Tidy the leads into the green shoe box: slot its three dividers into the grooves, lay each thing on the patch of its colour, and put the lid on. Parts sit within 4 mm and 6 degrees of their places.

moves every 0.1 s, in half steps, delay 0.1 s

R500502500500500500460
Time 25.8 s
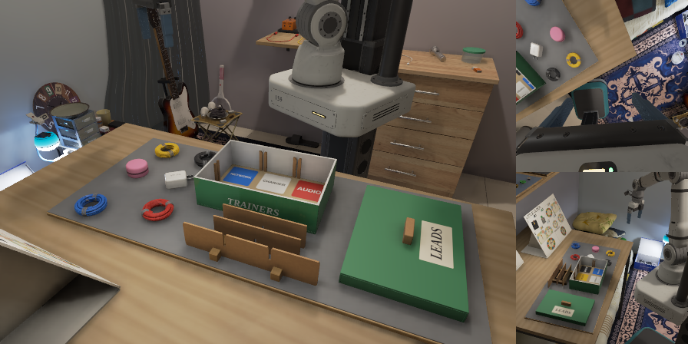C533 R436551478499600500435500576110e515450500

R504504490500494500460
R513508473500486500460
R526516450500474500460
R538522424500462500460
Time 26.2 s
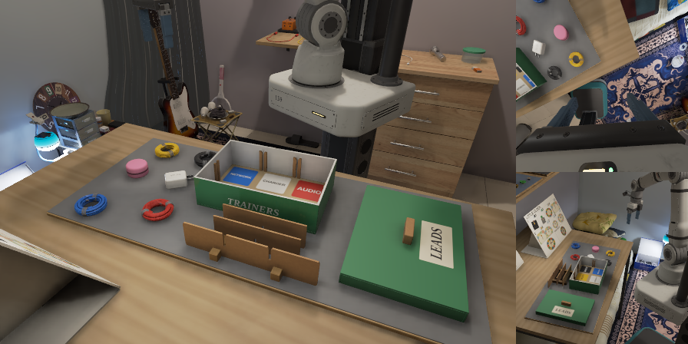C533 R438551474499600500430500571087e515450500

R548526400500448500460
R557530386500440500460
R561534379499436499460
R561534377499436499461
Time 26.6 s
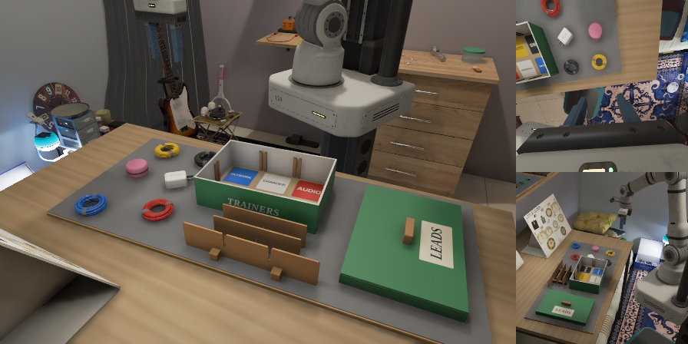C533 R448557454499600500409499542051e516450494

R560534375499434499500
R560534375499434499500
R561534377499434499500
R561534377499436499500
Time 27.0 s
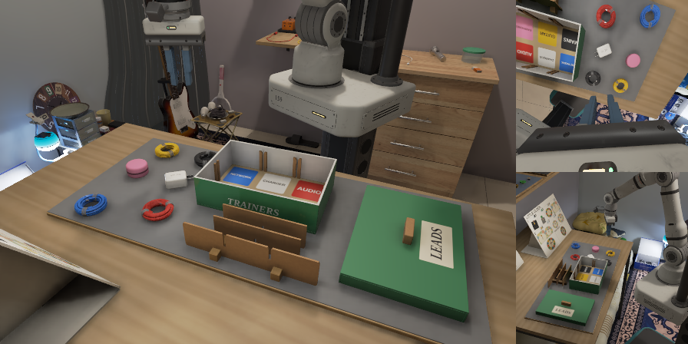C533 R462564427500600501400500492016e515453480

R560532375497436500500
R560534375497434500500
R560534375499434499500
R560534375499434499500
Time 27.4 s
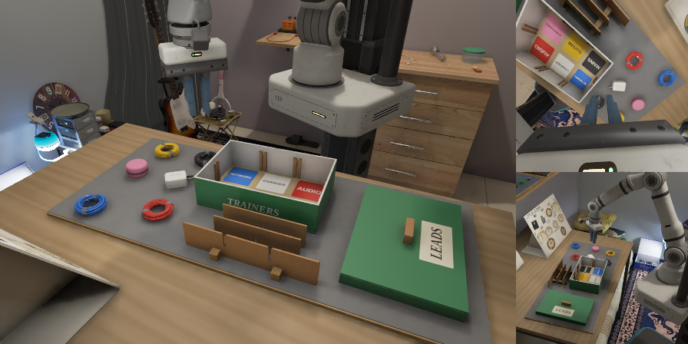C533 R473569405500600500411500454016e515457469

R560534375499436499500
R560534375497436500500
R560538378497440500500
R559546379500448500500
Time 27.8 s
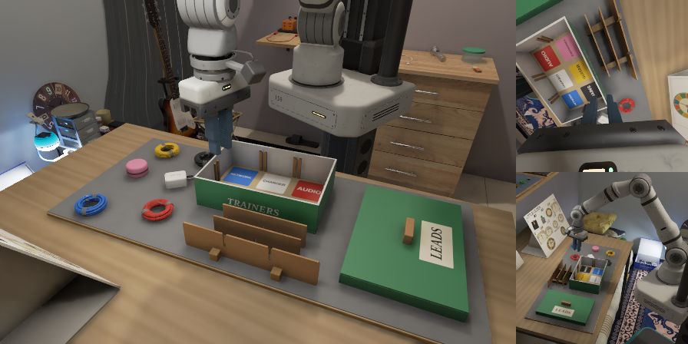C533 R487576377500600500444500417016e517469449

R556554385500462500500
R550560393499476499500
R541554416497488500500
R528542440
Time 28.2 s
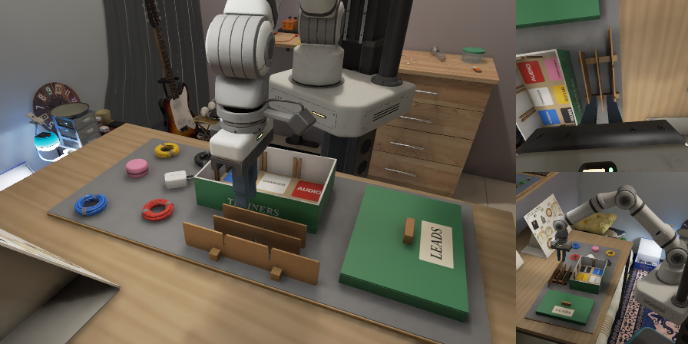C533 R497587356500600501462501408016e519483433

R516526465
hold
R500504497
hold
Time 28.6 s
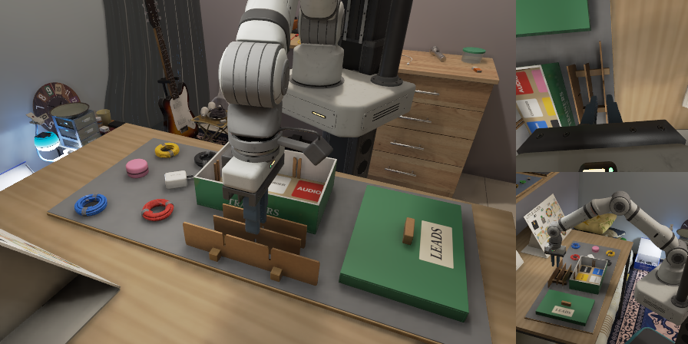C533 R499590352500600500462500408016e520487429

R500502500
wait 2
R501522496
R503544492
R503556492
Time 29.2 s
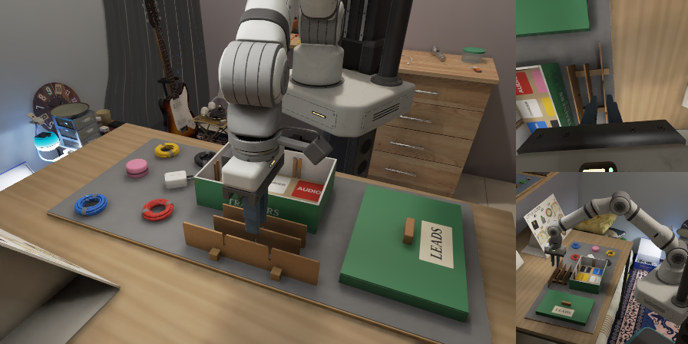C533 R499591351500600500462500408016e520487429

R503548494
R501542499
R500536500
R500524500
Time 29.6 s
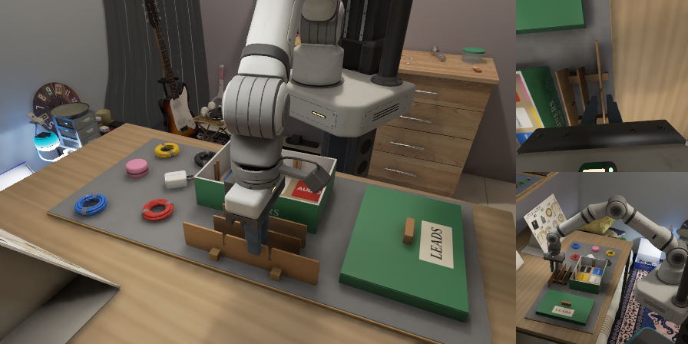C533 R500601350500600500462500408016e519493425

hold
R500502500
R500502500500500500484
hold
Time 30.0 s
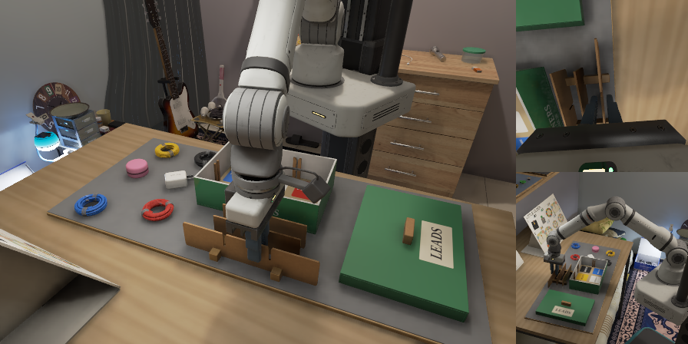C533 R500604350500600500462500408016e519494424

hold
hold
hold
hold
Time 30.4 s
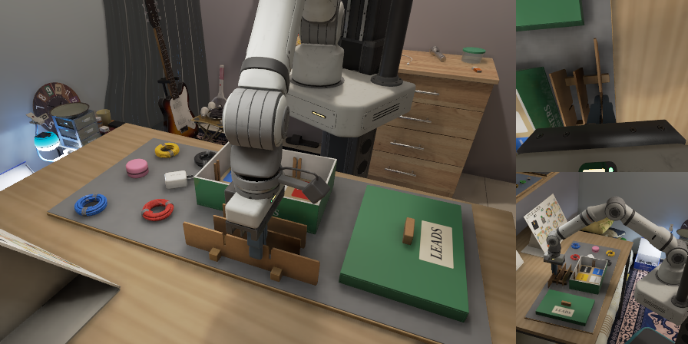C533 R500604350500600500462500408002e519494424

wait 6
R500480500
R500452500
R499416501
R501402507
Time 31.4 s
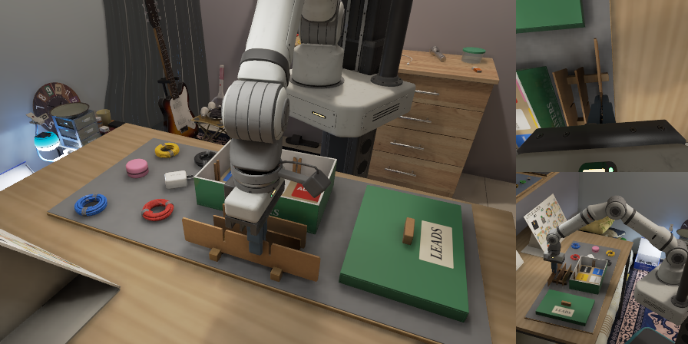C533 R500599350500600500462500408001e520492426

R508412540501498499500
R517440578
R521472611
R523496622500498500500
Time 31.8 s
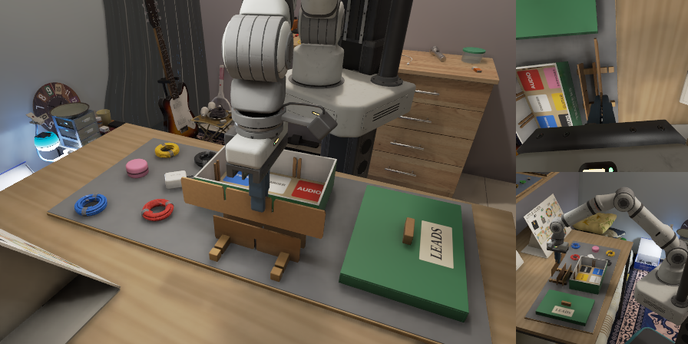C533 R502582360500600500463500407001e523475439

R525512626
R525514626
R522512615
R518510596501498499500
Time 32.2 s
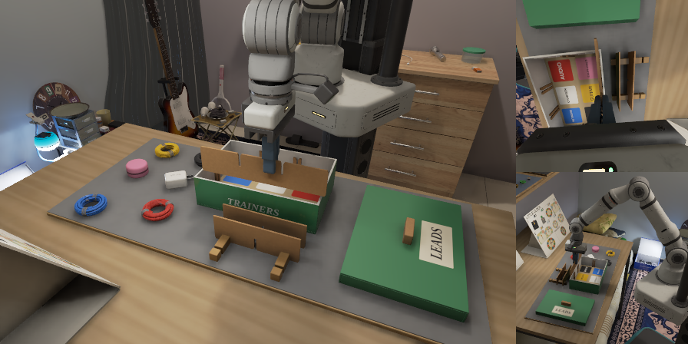C533 R506583382500600499463500407001e525465450

R513508568
R509506544
R504504521501500501500
R503502509
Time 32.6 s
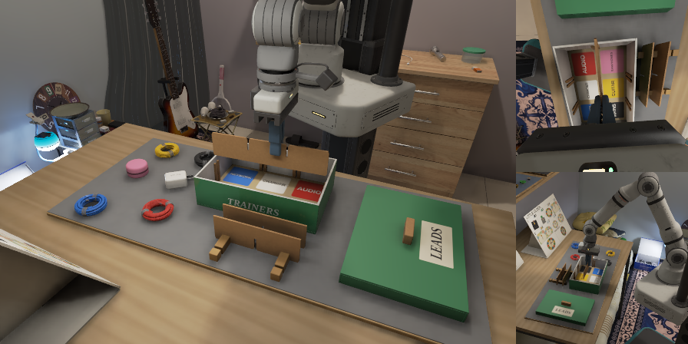C533 R509584397501600500464500407001e527460459

hold
hold
hold
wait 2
R499512499
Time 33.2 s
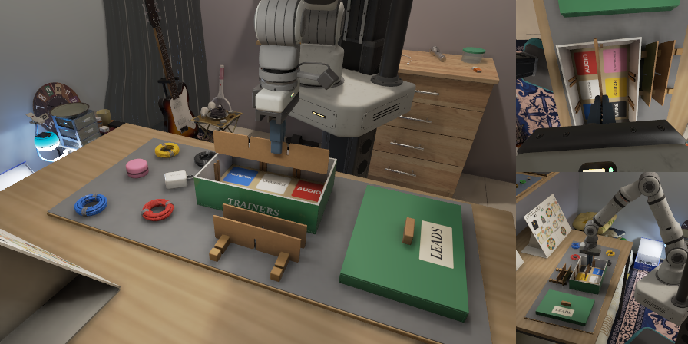C533 R509584399500600500464500407001e527459459

R500524497497500500500
R500532497
R500532500
R500532500
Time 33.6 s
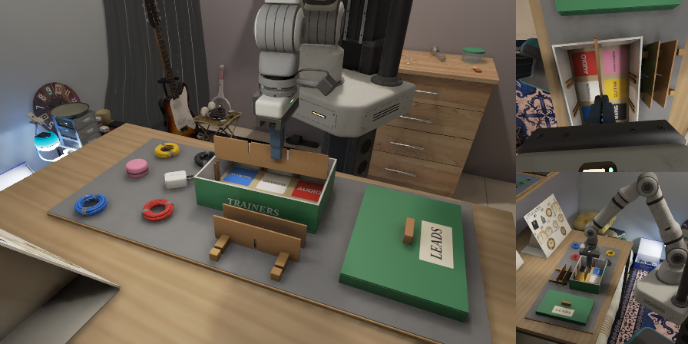C533 R509588398500600499464499407001e526461457

R500534500
R500538500
R500542500
R500542500
